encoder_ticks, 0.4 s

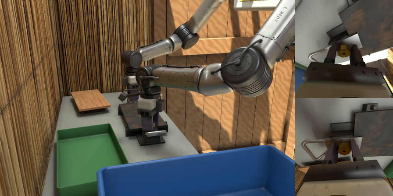R joints 17 40 -36 87 43 -80 19, 448 -351 883, 0 0 -100, -10 99 0, 37. L joints 36 7 -68 75 35 -84 20, 449 -13 882, 1 0 -100, -63 -78 0, 37. Torso joints 552. Base. Camera 657 845 1265, -21 -93 -31, -97 23 -2
2241,2507,1641,3035,2538,1134,2259,37,2452,2133,1273,2900,2450,1090,2278,37,552,0,0,2048

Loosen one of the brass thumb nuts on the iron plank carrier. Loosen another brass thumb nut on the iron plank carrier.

2184,2427,1786,3036,2449,1067,2827,37,2546,2158,1121,2900,2569,1162,1707,37,552,0,0,2048
